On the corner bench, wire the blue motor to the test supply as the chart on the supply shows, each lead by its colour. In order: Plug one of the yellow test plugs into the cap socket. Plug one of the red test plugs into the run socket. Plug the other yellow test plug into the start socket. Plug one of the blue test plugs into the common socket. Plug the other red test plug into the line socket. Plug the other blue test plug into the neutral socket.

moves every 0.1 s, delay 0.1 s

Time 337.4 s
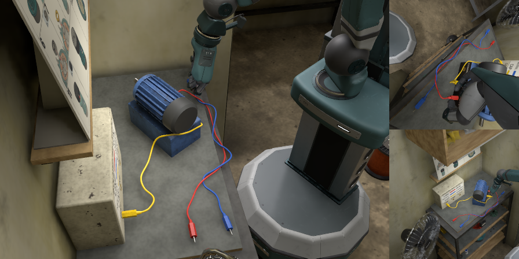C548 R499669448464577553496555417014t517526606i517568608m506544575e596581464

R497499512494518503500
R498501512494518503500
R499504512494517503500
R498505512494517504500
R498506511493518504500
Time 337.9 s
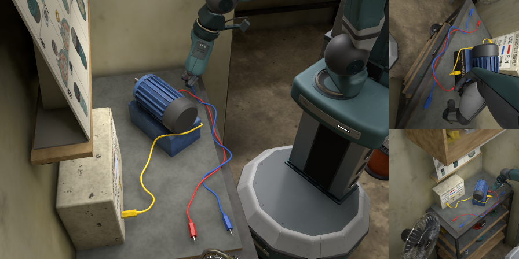C548 R498670454477581554466545417015t517526606i517568608m506544575e598581465

R499507511493518504500
R499508510493517504500
R499508510493517504500
R498508510492517504500
R498509510492517504500
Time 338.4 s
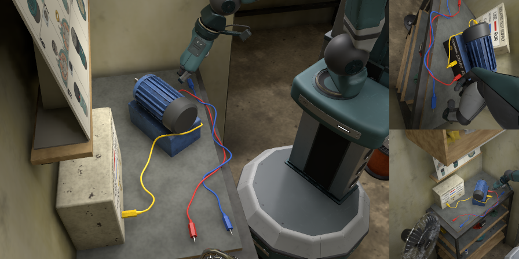C548 R498674459488587548438531428015t517526606i517568608m506544575e599581465

R499509510492517504500
R499509511492517504500
R499508510492517504500
R499509510491516504500
R500509510491516505500
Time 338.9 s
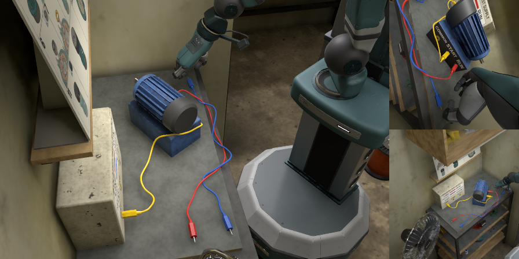C548 R498679463494593537417516447015t517526606i517568608m506544575e600581466

R500509511491516505500
R499508511492515504500
R499508509492514504500
R500507507494511503500
R500504506496508502500
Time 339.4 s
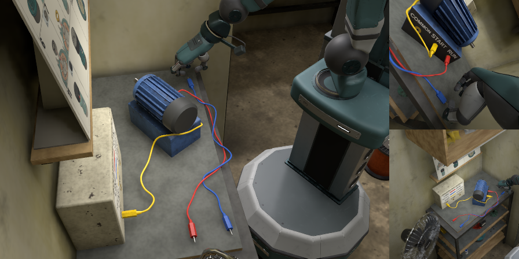C548 R498684468495597523404502472015t517526606i517568608m506544575e599581466

R500502504498504501500
hold
R500500500
hold
R500501499
R501508496500499500500
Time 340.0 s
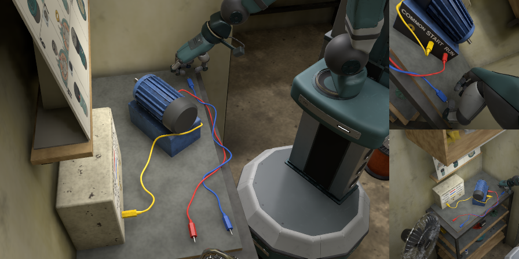C548 R498684469495598521403501475015t517526606i517568608m506544575e599581466

R502515493500498500500
R501518493
R501517494500498500500
R501515496
R501512498
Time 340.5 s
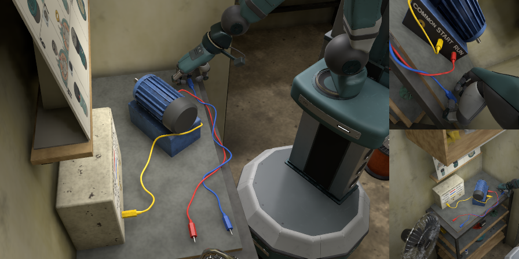C548 R498692466495598521404501472015t517526606i517568608m506544575e595581466

R500507500
R500503500
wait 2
R500501500
R500502500
hold
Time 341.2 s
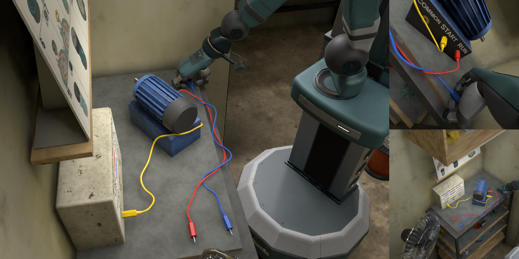C548 R498694466494598521404500472014t517526606i517568607m506544575e592582466

R501502500500500500500i500500501
hold
hold
Rt500505500i500496501
hold
Ri500495500
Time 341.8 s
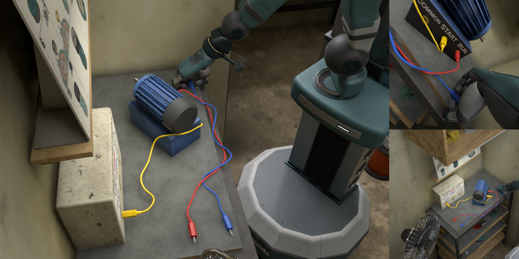C548 R498694466494598521404500472011t518529606i517566608m506544575e592582466

Rt500502500i501495500
Ri501495500
Rt500497500i501495500
Rt500496500i500495500
hold
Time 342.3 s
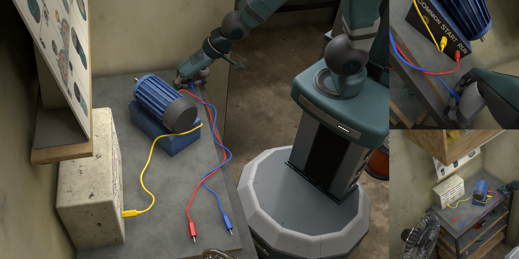C548 R498694466494598521404500472007t517530606i518561607m506544575e592582466

Ri500496500
Ri501496501
Ri501496501
Ri501495500
Ri500495500
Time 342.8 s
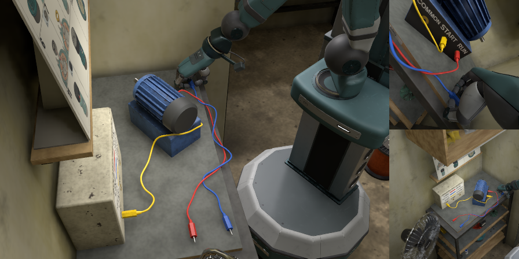C548 R498694466494598521404500472008t517528606i519557608m506544575e592582466

Ri500495500
Rt500501500i500499500m500500499
R501503501t500504499i500498499m500500498
Ri500498498m500500497
Rt500504499i500497499m500500497
Rm500500497
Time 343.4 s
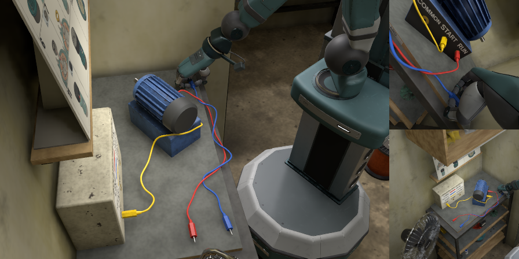C548 R498694465494598521404500472005t517530606i519555607m507544573e592582466

Ri501496499m500500497
Rm500500497
R500501501t501508496i502490494m500500497
R501499501t502517491i504482488m500500497
R500494501t503525484i506476480m500500497
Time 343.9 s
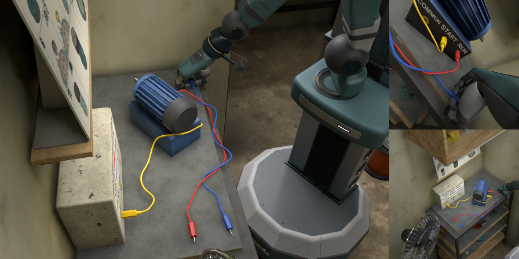C548 R498694466494598521404500472003t518531606i519555608m507544568e592582466

R500489500t503522486i506476481m500500497
R501486499501499500500t502518489i505479484m500500497
R503487497502496499500t501514491i504482487m500500497
R504489494505492498500t500509494i504485490m500500497
R507491490507487497500t499508494i503486491m500501498
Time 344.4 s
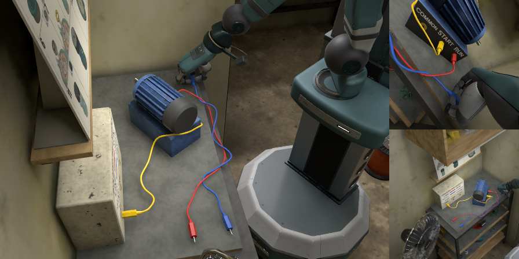C548 R499689465494597522405501470001t519534607i519556608m507544563e597581466

R509493488508485497500
R510494488509484497500
R510494488509484497500
R510493487508483497500
R511493486508483497500
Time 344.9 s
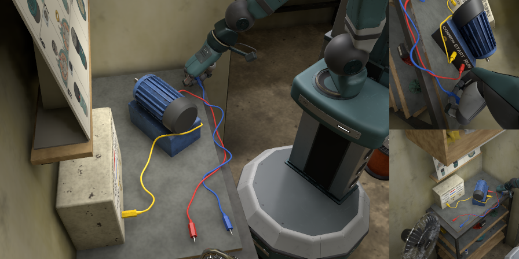C548 R503685460492594534416512447001t519534606i519556608m507545561e602581466

R511494487508483497500
R510494487508483497500
R510495487508483497500
R510495487507483497500
R510496487507483497500
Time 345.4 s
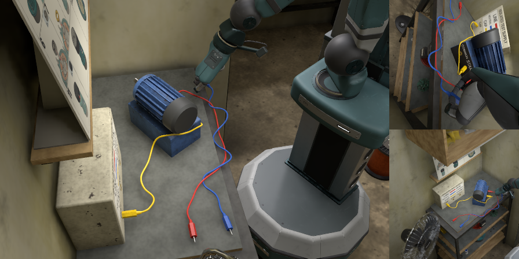C548 R508682454484588544436525427001t519534606i519556608m507545561e606581466

R508497487507483497500
R507499487507483498500
R506501486507483498500
R506502486506483498500
R505502486506483498500
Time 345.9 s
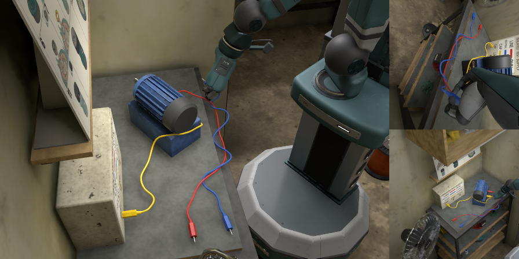C548 R512680448473583549462538416002t519534607i519556608m507545561e608581467

R505502486506482498500
R506503486506482498500
R506503486506482498500
R505503486506482498500
R505503486506482498500
